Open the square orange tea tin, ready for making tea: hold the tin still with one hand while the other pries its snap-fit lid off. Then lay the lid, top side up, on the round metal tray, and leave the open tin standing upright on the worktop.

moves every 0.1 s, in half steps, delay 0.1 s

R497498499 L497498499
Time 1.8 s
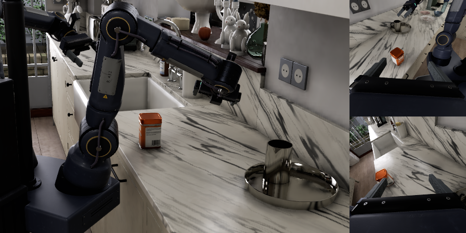C518 R533595607494550586597522494110e466532549 L429581664571549448438506421110e346534631

R489502504497498499500 L503508497499498498500
R472506512494496496500 L511524494499496496500
R449512524491492493500 L523544492495492493500
R428518536488488491500 L534562488493488492500
R417522542484486491500 L540572488492486490500
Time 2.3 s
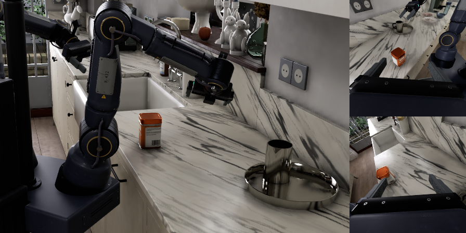C518 R525597611492554584598519497110e462531548 L432588663574545450442506419110e347534632

R412522544483486489500 L542580487492486490500
R413522543483486489500 L540578488492484488500
R413522543483486489500 L542578487492484488500
R413524543481486490500 L542580487492484490500
R413524543481486490500 L542580487492486490500
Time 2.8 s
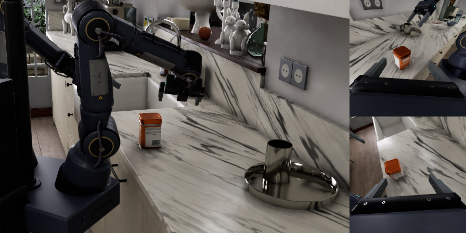C518 R503603623488568573599509508110e450531543 L444609660584533458454504411110e355537640

R417526546483484489500 L544578487492486488500
R423528553483484489500e508498506 L547576488492484488500e561542559
R440528557486486490500 L542570487492486490500
R464528553487490492500 L537558489493488492500
R481522543490492495500 L526542491496490495500
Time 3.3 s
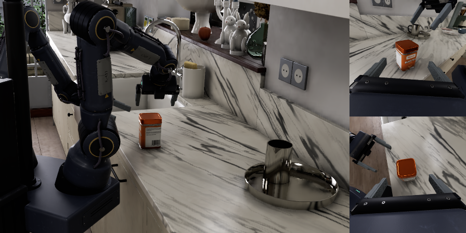C518 R484611637487579560598502520110e450531543 L456629657592522467466501406110e369546655

R490514531494494496500 L519526493497494497500
R495506515 L509512495
R495502504 L503504497499498498500
hold
hold
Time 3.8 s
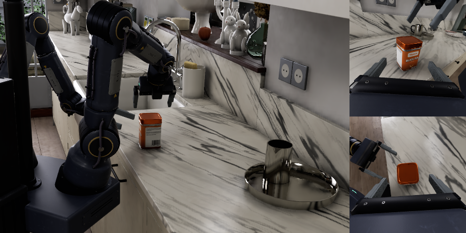C518 R482614643487582556597500523110e459531546 L460635656594519470470500405110e375552661

hold
hold
R499498498
R499498496 L497496499
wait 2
R497498499
hold
R498500501 L503500497
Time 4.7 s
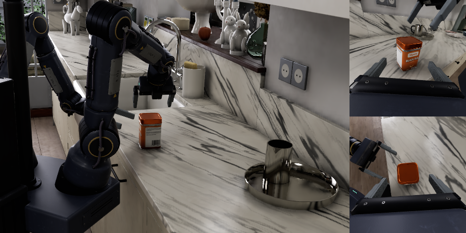C518 R482614643487582556597500523110e459531546 L460634656594519471470500405110e375552660

R498510505 L518508491
R497522510 L537518485
R495534515 L555528481
R494540519 L567530479
R495540521 L570522475e559528498
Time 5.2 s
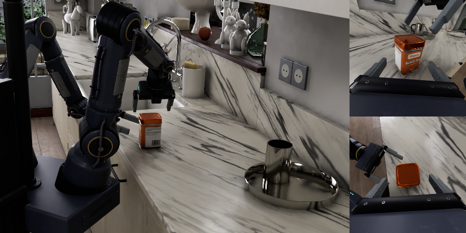C518 R482620645487582556597500523110e465532548 L469639653594519470470500405110e381556662

R492536520 L564516477
R493528517 L554512479
R493522515 L542508485500500500460
R495512510 L526504491500500500460
R495508504 L515502495500500500460
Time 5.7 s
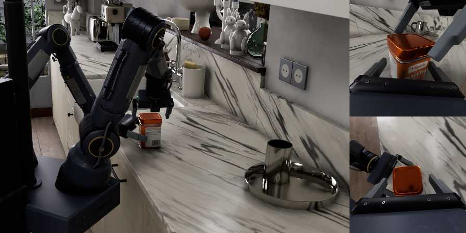C518 R480628651487582556597500523110e480536553 L484643648594519470470500405110e393562661

R496502501 L505500496
L499498498502500499460
L497498499502500499460
R497498499500500500460 L497498499500500500490
R497498499500500500460 L497498499500500500490
R499498498500500500460 L497498499500500500490
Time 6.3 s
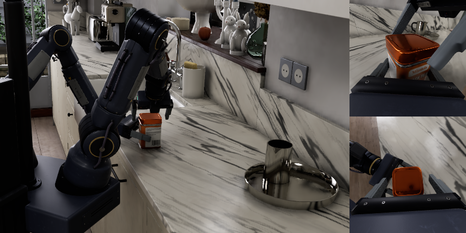C518 R480629651487582556597500523110e482537554 L486643648594519470470500405090e395562661

hold
R497498499500500500460
R497498499500500500460
R499498498500500500460
R499498498500500500490
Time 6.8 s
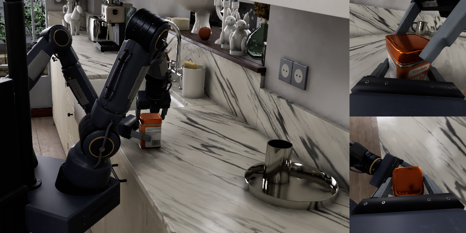C518 R480629651486582556597501523081e482537554 L486643648594519470470499405089e395563661

R499498498499500498490
R499500498501500497490
hold
hold
R499498498500500500500
hold
